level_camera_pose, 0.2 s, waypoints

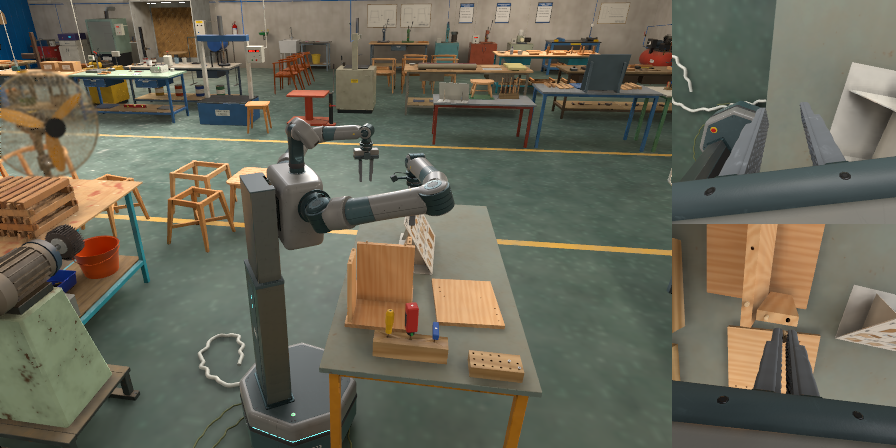R 307 841 1743, 0 100 -1, 15 1 99, 6. L 148 874 2348, 0 100 0, 99 0 11, 42. Base. Camera 1220, -1 44 90, 100 1 0
R577710686500600499515501599006 L537719837500600500599500511042 B500500500

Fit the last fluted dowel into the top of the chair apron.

R576719688500600500515500599000
